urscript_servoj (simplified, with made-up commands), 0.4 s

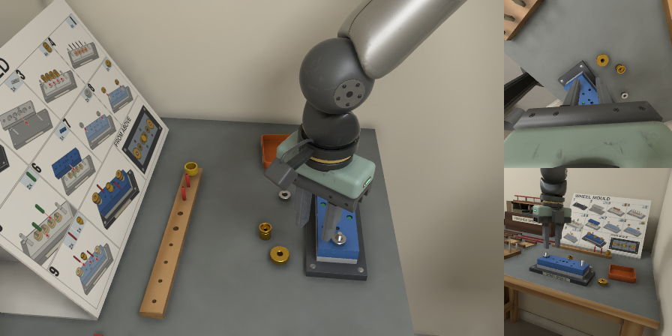R joints 47 38 42 113 -37 43 -41, 499 -110 76, 1 0 -100, 85 -53 1, 30. Torso joints 557. Base. Camera 546 321 532, 7 -76 -64, -100 -9 0
servoj([0.8119, 0.6602, 0.7341, 1.9692, -0.6491, 0.7535, -0.7071])
rq_move(186)
set_torso([0.557])
set_base([0.000, 0.000, 0.0000])

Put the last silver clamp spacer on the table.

servoj([0.7984, 0.5836, 0.6555, 2.0780, -0.5767, 0.6617, -0.3540])
set_torso([0.556])
